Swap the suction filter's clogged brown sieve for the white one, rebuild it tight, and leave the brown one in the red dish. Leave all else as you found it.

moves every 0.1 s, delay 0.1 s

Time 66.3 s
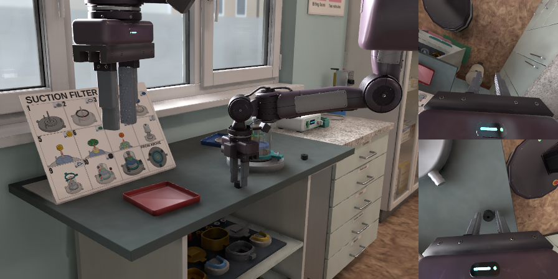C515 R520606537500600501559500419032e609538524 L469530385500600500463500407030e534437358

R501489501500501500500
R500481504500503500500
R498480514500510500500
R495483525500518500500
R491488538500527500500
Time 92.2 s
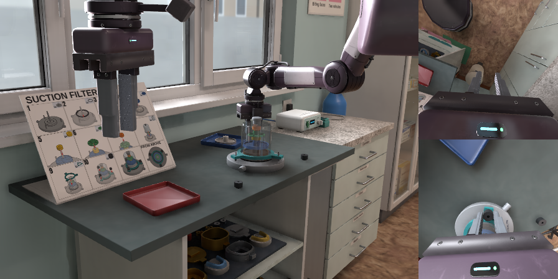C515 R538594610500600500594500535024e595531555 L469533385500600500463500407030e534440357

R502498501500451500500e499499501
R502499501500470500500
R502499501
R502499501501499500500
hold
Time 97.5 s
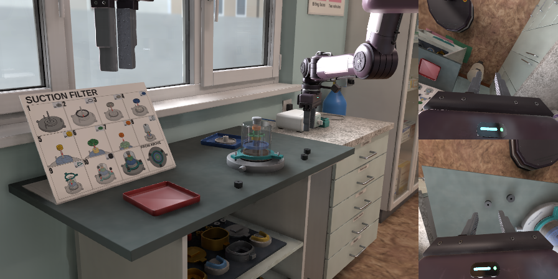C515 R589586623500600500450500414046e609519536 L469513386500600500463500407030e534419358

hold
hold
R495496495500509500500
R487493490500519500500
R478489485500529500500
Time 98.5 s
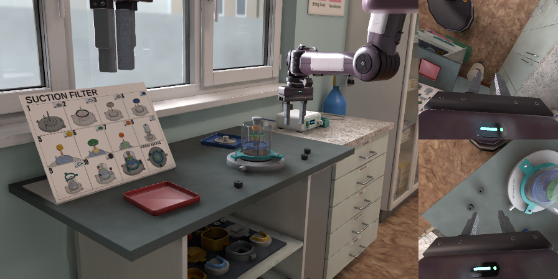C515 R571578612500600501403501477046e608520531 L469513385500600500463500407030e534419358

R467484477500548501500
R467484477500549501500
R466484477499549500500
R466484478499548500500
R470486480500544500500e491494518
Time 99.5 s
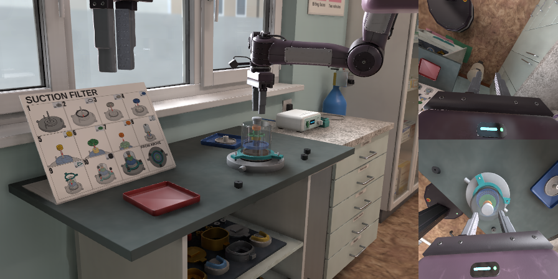C515 R539565590500600500478500598046e605517545 L469513385500600500463500407030e534419358

hold
hold
hold
R500508501499500501500
R499516501
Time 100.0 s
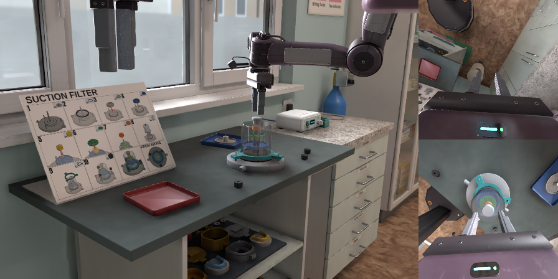C515 R538565590500600500480500598046e604517543 L469513385500600500463500407030e534419358

R499516501 L502499500
R501512501
R502507500
hold
hold
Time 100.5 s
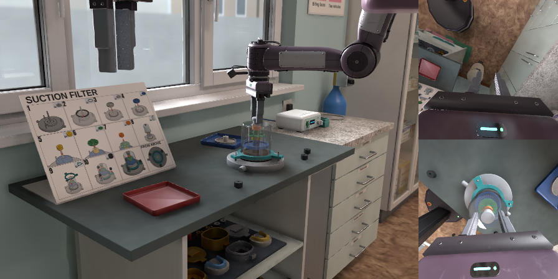C515 R538572590500600499480501598046e600518538 L469513385500600500463500407030e534419358

hold
R501499501500501500474
hold
hold
hold
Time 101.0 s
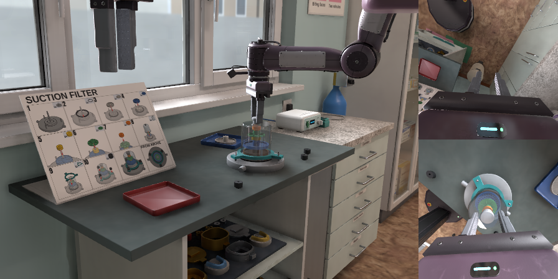C515 R538572590500600500481500598040e600518538 L469513385500600500463500407030e534419358

hold
hold
hold
hold
R501490501
R501478501
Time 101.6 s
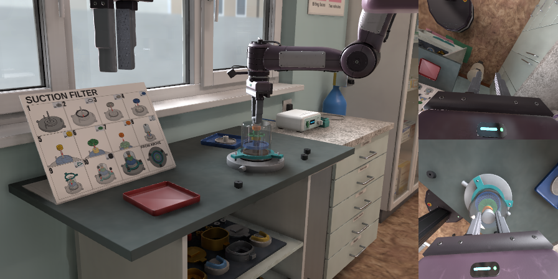C515 R538571590500600500481500598031e601518540 L469513385500600500463500407030e534419358

R502465501e517495525
R502456501e518493526
R502455500e512493522
R501460499e505497508
R500468500e498504490
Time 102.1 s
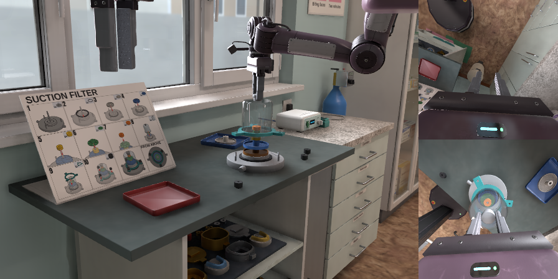C515 R538549591500600500481500598031e609515551 L469512386500600500463500407030e534419358

R500475500e492508478
R503484506e490506481
R506491514e491501492
R509495526
R512498538
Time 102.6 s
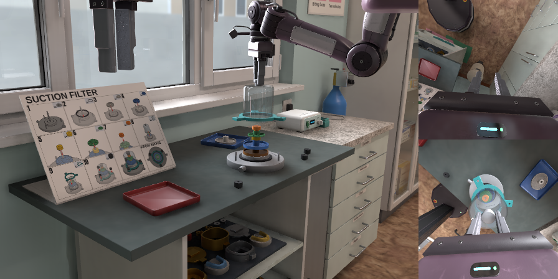C515 R539542595500600500481500598031e606517544 L469513385500600500463500407030e534419358

R514499545
R515499549
R515500549
R515502549
R514505546
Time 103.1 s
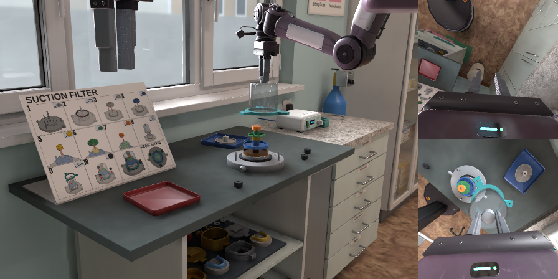C515 R547542620500600499481501598031e600513552 L469512386500600500463500407030e534419358

R513510542
R511515532
R508518521
R505524511
R502530504
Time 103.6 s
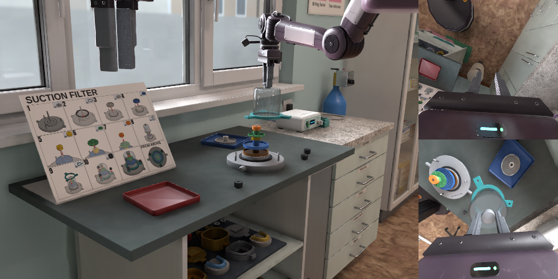C515 R552551639500600499481501598031e594508560 L469512386500600500463500407030e534419357

R501535500
R501539499
R501540499
R501537499
R501528499
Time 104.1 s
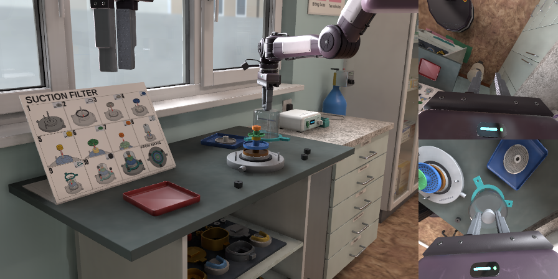C515 R553572639500600499481501598031e591508559 L469513386500600500463500407030e534419357

R501518499
R501509499
R501502499
hold
hold
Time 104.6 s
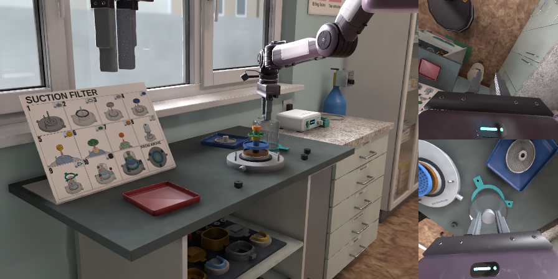C515 R553580639500600500481500598031e589507559 L469513385500600500463500407030e534419357

R501500500500499500515
R501501500
R501501499499500500500
hold
hold
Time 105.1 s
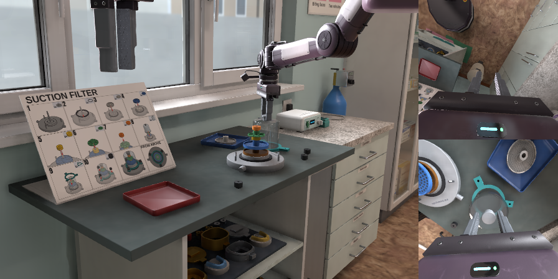C515 R552580639500600500481500598046e589507559 L469513385500600500463500407030e534419358

hold
hold
R502491500
R502480500
R500477497500502500500
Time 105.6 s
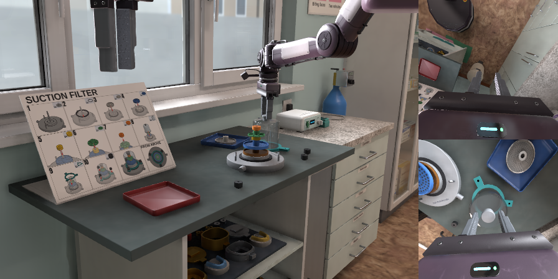C515 R553576639500600500481500598046e590507559 L469512386500600500463500407030e534419357

R499482494500504500500
R497490484500512500500
R493496470500523500500
R490500458500531500500
R488501453500536500500
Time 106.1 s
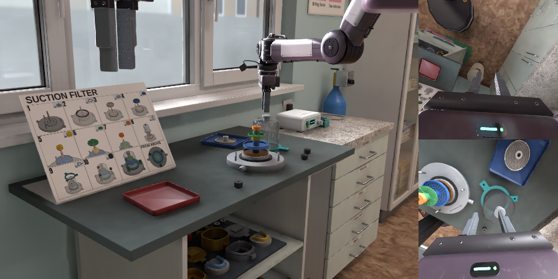C515 R550571629500600500507500600046e592511553 L469512386500600500463500407030e534419358

R487502450499538500500e509511477
R486502449499538500500
R487502451500538500500
R488502453500537499500
R490502460499531499500
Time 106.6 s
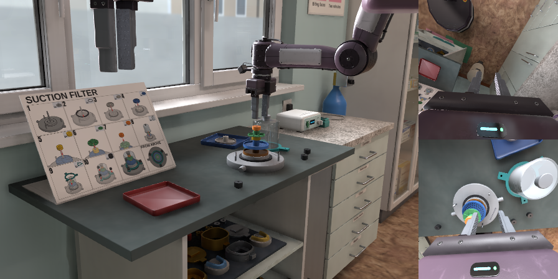C515 R541572601499600501572500569046e597517540 L469513385500600500463500407030e534419358

R493502472499522500500
R497501484499513500500
R499500494499505500500
hold
hold
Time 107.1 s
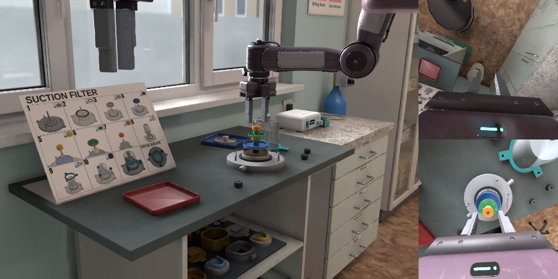C515 R538573590500600500589500545046e599518538 L469513385500600500463500407030e534419358

hold
R502500501
R502506501
R501512500
R501512500
R501509501
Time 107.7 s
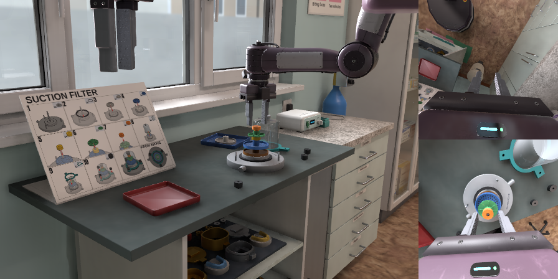C515 R538576590500600500589500545046e596518534 L469513385500600500463500407030e534419358

R501505501
hold
hold
R502499501500500500470
hold
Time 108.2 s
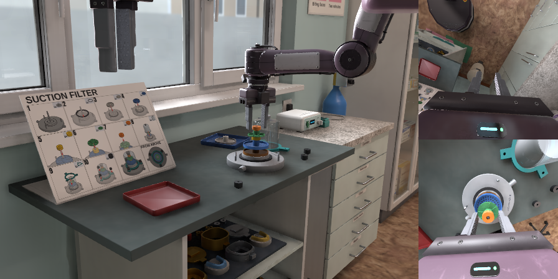C515 R538578590500600500589500545046e595518533 L469513385500600500463500407030e534419358

R501500500
R501500500
hold
hold
R502499501500497500500
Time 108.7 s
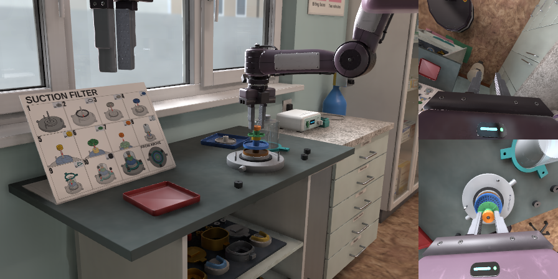C515 R538578590500600500589500545026e595518533 L469513385500600500463500407030e534419358

R502499501500478500500
R502499501500457501500
R502499501500448501500
R502499501500447500500
R503499501500447500500
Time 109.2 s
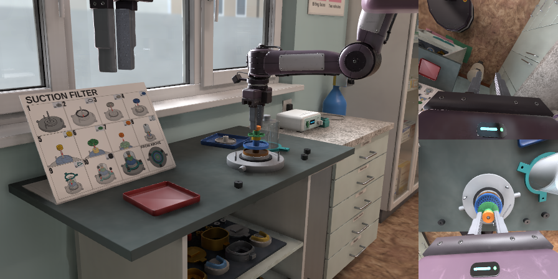C515 R537578590500600500544500590026e599519532 L469513385500600500463500407030e534419357

R503499502500447500500
R503499502500447500500
R503499503500447501500
R503499503500447501500
R503499503500447500500
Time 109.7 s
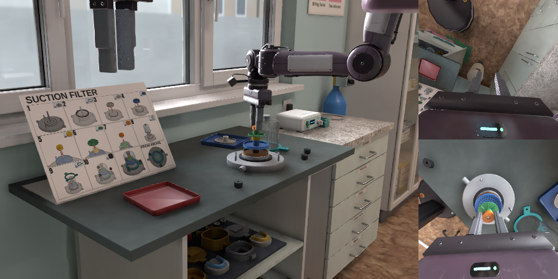C515 R537578590499600499447500585026e603520529 L469513385500600500463500407030e534419358

R502499504501447500500
R502499504501447500500
R502499504501447500500
R502499504501447500500
R501499503500447500500
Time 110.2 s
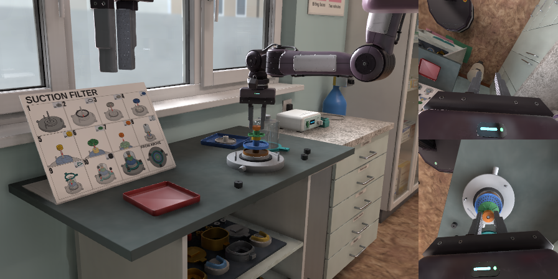C515 R538578590500600499401500510025e604520529 L469513385500600500463500407030e534419358

R501499503500447501500
R501499503501447501500
R501499503501447501500
R501499503500447501500e494498510
R501499503500447501500
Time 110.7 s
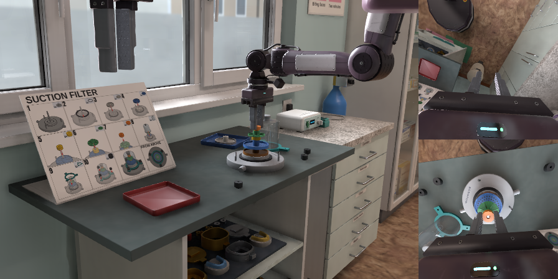C515 R538578590501600500447500415025e603519531 L469513385500600500463500407030e534419358

R501499503500447501500
R501499503500447501500
R501499503500447501500
R501499503500447501500
R501499503500447501500
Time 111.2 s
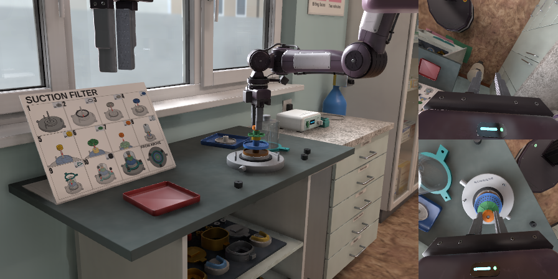C515 R538578590501600500535500406025e601518535 L469513385500600500463500407030e534419358

R501499502500447501500e497497512
R501499502500447501500e499499506
R501499502500447501500e500500503
R501499502500447501500e501500502
R501499502500447501500e501499503
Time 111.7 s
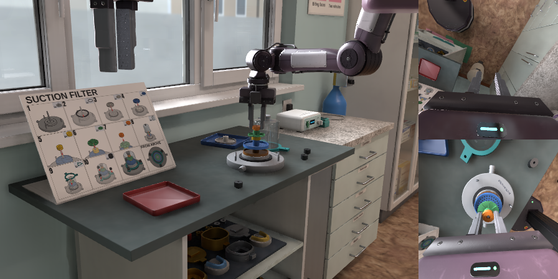C515 R538578590500600500598500480025e599518539 L469513385500600500463500407030e534419358

R501499502500447501500e501500503
R501499502500451501500e500500502
R501499502500470501500
R501499502500490501500
hold
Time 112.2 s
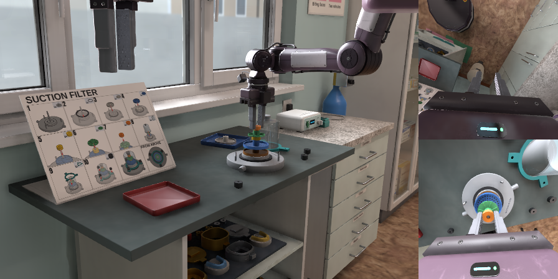C515 R538578590500600500578500563025e599517540 L469513385500600500463500407030e534419358

hold
R501499502500500501514
R501499502500500501513
hold
hold
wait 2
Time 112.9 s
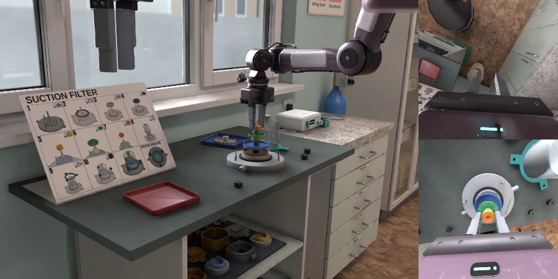C515 R538578591500600500577500564038e599517540 L469513385500600500463500407030e534419358

R502500500500513500500
R501500500500535500500
R501499500500549500500
R501499500500553500500
R502500500500554500500
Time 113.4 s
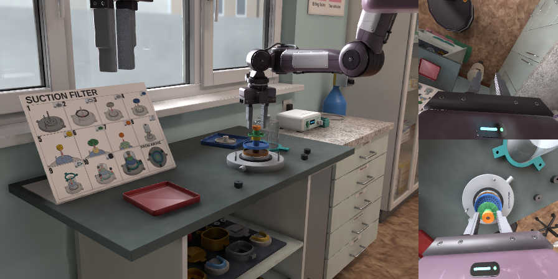C515 R538578591500600500599500512038e601519535 L469513385500600500463500407030e534419358

R502500500501554500500
R501500500501553500500
R501499501500553500500
R501499501500554500500
R501500500500554500500
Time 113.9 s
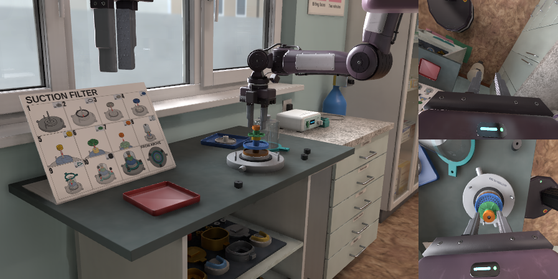C515 R538578591500600500568500427038e603519531 L469513385500600500463500407030e534419358

R501500500500553500500
R502499501500553500500
R502500501500554500500
R501500500500554500500
R501500500500553499500
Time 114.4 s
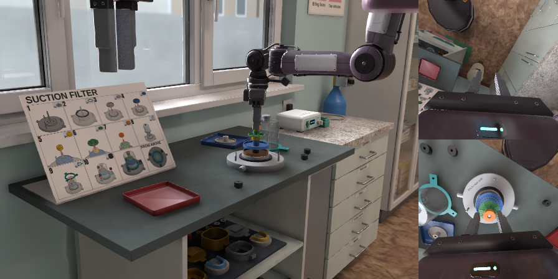C515 R538578591500600500470500404038e605520529 L469513385500600500463500407030e534419358

R502500501500553499500
R501500501500554500500
R501499500500554500500
R501499500500553500500
R501500501500553500500
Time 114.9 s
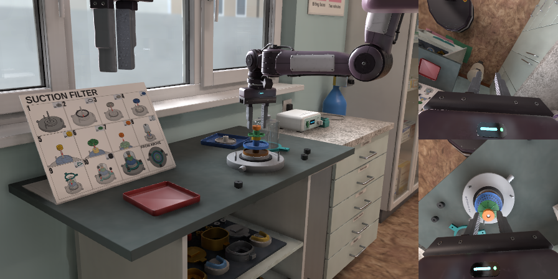C515 R538578590500600500401500488038e603519530 L469513385500600500463500407030e534419358

R501500501500554500500
R501499501500554500500
R501499500500553500500
R502500500500553500500e483496506
R501500500500553499500
